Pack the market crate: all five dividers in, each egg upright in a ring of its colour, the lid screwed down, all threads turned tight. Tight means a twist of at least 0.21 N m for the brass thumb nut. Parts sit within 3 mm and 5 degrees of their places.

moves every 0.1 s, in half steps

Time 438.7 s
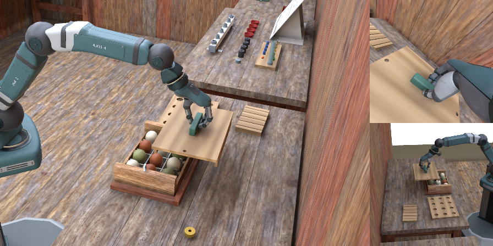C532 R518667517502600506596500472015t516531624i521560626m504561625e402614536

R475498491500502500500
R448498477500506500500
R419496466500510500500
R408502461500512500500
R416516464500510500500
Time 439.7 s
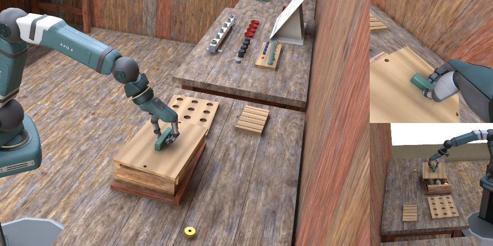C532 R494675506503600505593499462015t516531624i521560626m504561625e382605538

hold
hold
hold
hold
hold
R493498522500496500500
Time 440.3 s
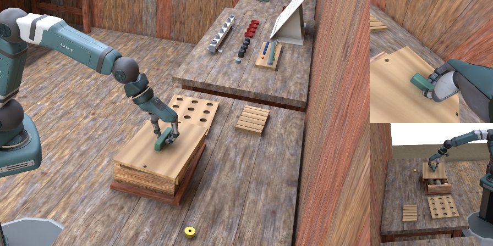C532 R494675506503600505593499462015t516531624i521560626m504561625e382605538

R487498544500492500500
R483500558498488499500
R482504556498488499500
R490512537
R496518517
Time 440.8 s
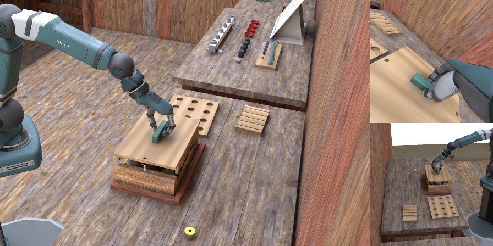C532 R490677518503600504595498470015t516531624i521560626m504561625e377604541

R500516507
R501506503500500500500
R499500502
hold
hold
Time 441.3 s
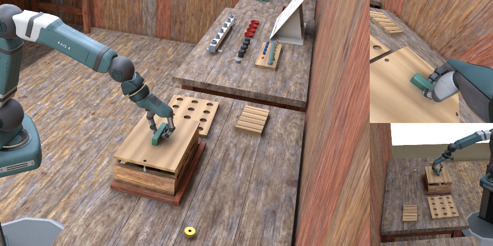C532 R491679519503600505595498470015t516531624i521560626m504561625e377604541

hold
hold
hold
hold
R500500500
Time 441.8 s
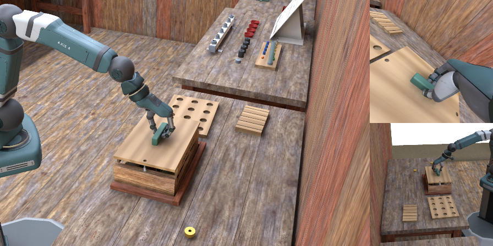C532 R491679519503600505595498470015t516531624i521560626m504561625e377604541

R498504499499498502500
R498506499
R500508500
R500508500
R500508500
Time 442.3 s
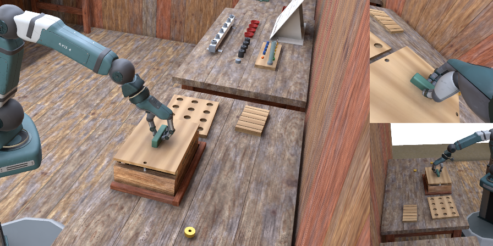C532 R490681519502600504596499471015t516531624i521560626m504561625e378604541

R500506500
R500508500
R498508499
R498508499
R500508500
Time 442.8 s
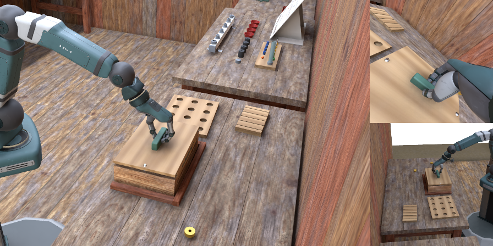C532 R490684518502600504596499471015t516531624i521560626m504561625e379604541

R500508500
R500508500
R498508499
hold
R500500500
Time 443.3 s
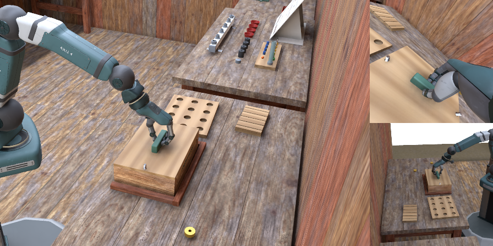C532 R490686518502600504596499471015t516531624i521560626m504561625e379605540

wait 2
R500502500
R500504500t501513496i499492497m500496498
Rt500504499i500497499m500499499
Rt500499500i500501500m500501500
Rt500497500i500503500m500503500
Rt500495500i500505500m500505500
Rt500492500i500510500m500508500
Rt500495500i500508500
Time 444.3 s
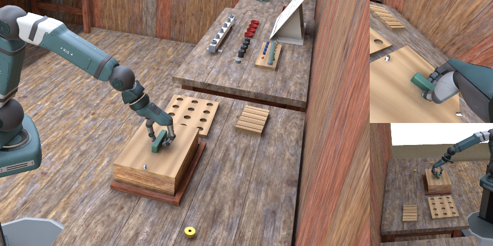C532 R490687518502600504596499471026t515525624i521566626m504567625e380605540

Rt500498500i500504500
R500496500
R500484500
R500468500
R498450499
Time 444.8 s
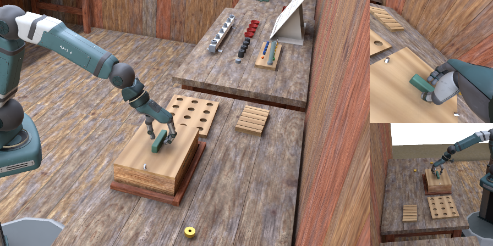C532 R490683518502600504596499471032t515523624i521570626m504570625e379604541

R498442499
R500450500
R500466500
R500484500
R500494500
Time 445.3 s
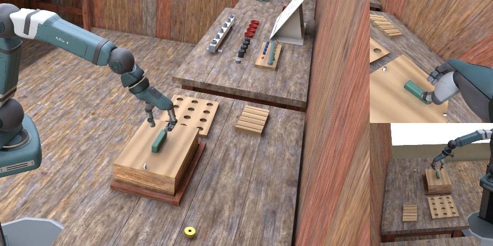C532 R490673518502600504596499471032t515523624i521570626m504570625e376604541

hold
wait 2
Rt500497501i499505501m500496498
Rt500486502i498517502m501484487
Rt500474501i496528500m502475469
Rt500470498i495529497m502478460
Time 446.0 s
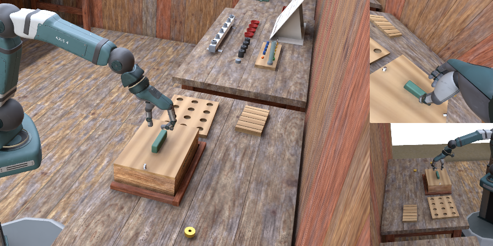C532 R490673518502600504596499471045t515510627i519587628m505554610e376604541

Rt500478496m501490468
Rm501498480
Rm500500491
Rt500498500
Rm500500498
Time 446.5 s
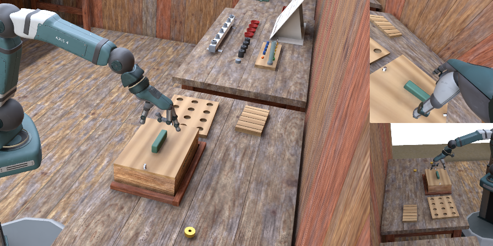C532 R490673518502600504596499471071t515488623i516605624m506543575e376604541

Rt500504502i500498501
R495500482500504500500t500517502i499489502
R488500456498508499500i499489501
R478500428498514499500t500511500i500487500
R469500405499520502500i500490500
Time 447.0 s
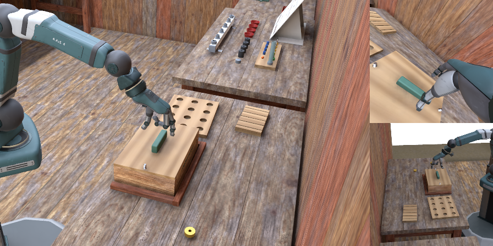C532 R488673510503600503594498466050t515503626i515593625m506544574e375604540

R465500393499522502500i500488500
R466500389499522502500t500501498i500487500
R464498387497522501500t500509500i500489500
R463500386497522501500t500511500i500495500
R463500386499522502500t500511500i500497500
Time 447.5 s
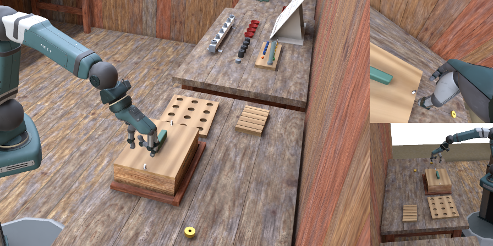C532 R479673482503600502585499447034t515511625i515576625m506544574e376604536

R464500387499520502500t500498500
R464502387499520502500t500501499i500493499m500500499
R463500386497520501500t500503500i500499500m500500501
R463500386497518501500i500501500m500500501
R461500388499518502500t500501500i500501500m500500501
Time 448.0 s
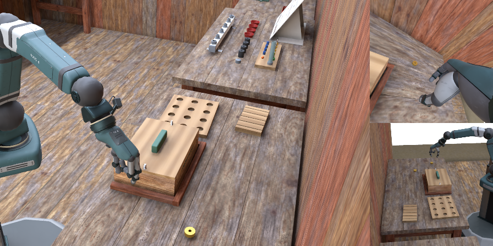C532 R471672453502600501574499433027t515516625i515574625m506543574e380607527

R461506388499518502500t500503500i500501500
R463516389499516502500
R468530404497514501500
R473546422497510501500
R480560443497508501500
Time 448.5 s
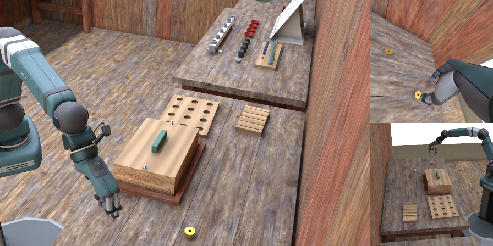C532 R462679427500600500564500423025t515519625i515574625m506543575e385612514

R485570461500506500500
R491574477
R494574487
R498564496
R498548499
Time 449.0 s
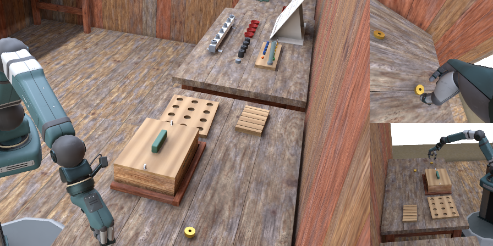C532 R460697421500600500562500421025t515519625i515574625m506543575e388616508

R500526500
R500510500
hold
hold
R500498500500500500500
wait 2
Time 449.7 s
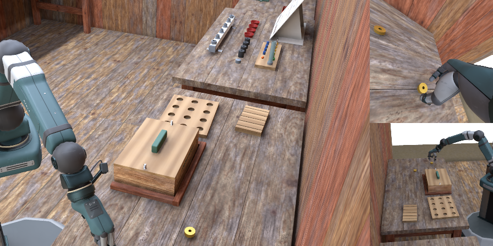C532 R460701421500600500562500421025t515519625i515574625m506543575e389617507

R504516498
R506530494
R505534496
R503526499
R500514500
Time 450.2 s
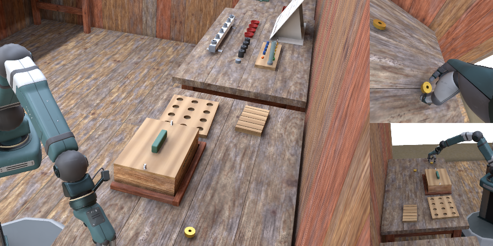C532 R461707421500600500562500421025t515519625i515574625m506543575e390619505

R500508500
hold
hold
Rt500505500i500495500
hold
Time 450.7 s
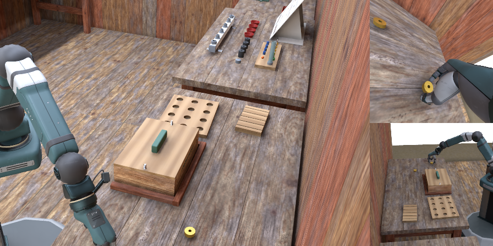C532 R461708421500600500562500421022t515521625i515572625m506543575e391619505

Rt500505500
Rt500505500i500495500
Rt500504500
Rt500505500i500495500
Rt500502499i500498499
Rt500506498i501495498m500500498
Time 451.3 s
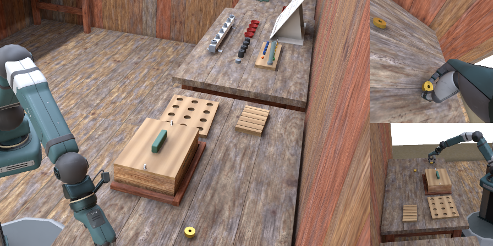C532 R461708421500600500562500421015t516526625i515568626m506543575e391619505

Rt500509498i501491498m500500497
Rt500509498m500500497
R500494500m500500497
R500476500t501509498i501491498m500500497
R500456500m500500497
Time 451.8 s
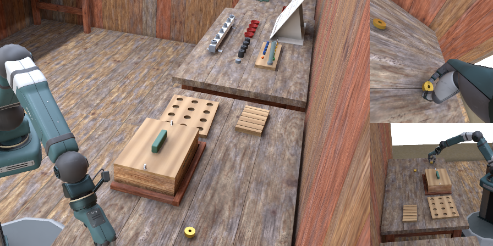C532 R461706421500600500562500421013t515527624i516567625m506544570e390619505

R499438502m500500497
R501430503
R501428506500498500500t502509498m500500497
R504428512
R506432523500496500500m500500497
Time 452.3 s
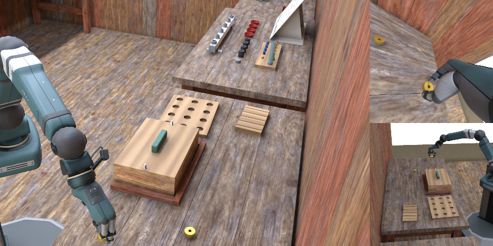C532 R462688422500600500562500422013t515527624i516566625m506544566e387615510

R510436535500494500500
R517444554500492500500
R522454575500488500500m500501498
R528470591500486500500
R530484599502484501500
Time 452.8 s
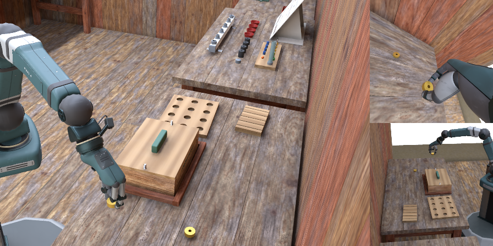C532 R466675438501600499569499428014t515527624i516567625m506545563e383609520

R532494603502482501500
R532498603500480500500
R534500604500480500500
R534500604502480501500
R533500606502480501500
